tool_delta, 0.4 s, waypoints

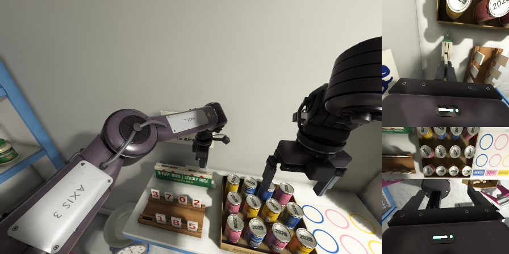R 240 305 223, 0 100 0, 99 0 -12, 110. L 52 487 474, 1 100 0, -21 0 -98, 5. Base. Camera 623, 0 52 85, 100 0 0

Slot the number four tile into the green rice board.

R501501500 L498501501499499500495 B500500500
